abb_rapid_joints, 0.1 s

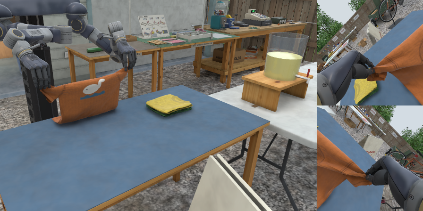R joints -48 86 86 110 -39 -81 -76, 545 -196 237, 23 5 -97, 95 20 24, 0, tips 15 41 125, 22 52 126, 3 49 125, -12 47 122, -28 49 109. L joints 52 54 -56 109 41 -81 17, 546 219 239, 22 -4 -97, -95 20 -23, 0, tips 17 -44 125, 23 -57 127, 2 -47 123, -13 -47 121, -27 -49 109. Torso joints 566. Base. Camera 1650 -597 639, -66 63 -41, 68 73 3
T_ROB_R: MoveAbsJ [-48.2,86.5,86.3,110.0,-38.8,-80.6,-75.7], vmax, fine, tool0;
T_ROB_R: g_MoveTo 0.0;
T_ROB_R: Set_thumb [15.1,41.5,124.7];
T_ROB_R: Set_index [22.1,52.2,126.3];
T_ROB_R: Set_middle [3.3,49.4,125.0];
T_ROB_R: Set_ring [-12.1,46.9,121.9];
T_ROB_R: Set_little [-27.8,48.9,109.2];
T_ROB_L: MoveAbsJ [52.2,54.0,-55.8,109.0,41.2,-80.8,17.4], vmax, fine, tool0;
T_ROB_L: g_MoveTo 0.0;
T_ROB_L: Set_thumb [17.0,-43.7,124.7];
T_ROB_L: Set_index [22.7,-56.9,127.2];
T_ROB_L: Set_middle [2.5,-47.2,123.1];
T_ROB_L: Set_ring [-12.5,-46.7,121.3];
T_ROB_L: Set_little [-27.1,-48.7,108.7];
Set_torso [566.3];
Set_base [0.0,0.0,0.0];

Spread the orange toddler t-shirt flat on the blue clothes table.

T_ROB_R: MoveAbsJ [-46.6,84.8,87.7,104.8,-38.5,-77.0,-73.9], vmax, fine, tool0;
T_ROB_R: Set_thumb [21.4,83.8,98.8];
T_ROB_R: Set_index [17.7,24.3,112.0];
T_ROB_R: Set_middle [5.1,38.4,118.9];
T_ROB_R: Set_ring [-12.1,47.6,121.9];
T_ROB_R: Set_little [-27.8,49.2,109.2];
T_ROB_L: MoveAbsJ [50.1,53.6,-56.6,103.8,40.0,-77.7,15.9], vmax, fine, tool0;
T_ROB_L: Set_thumb [21.6,-86.0,98.5];
T_ROB_L: Set_index [18.9,-28.2,113.2];
T_ROB_L: Set_middle [4.8,-39.8,118.6];
T_ROB_L: Set_little [-27.5,-49.1,108.7];
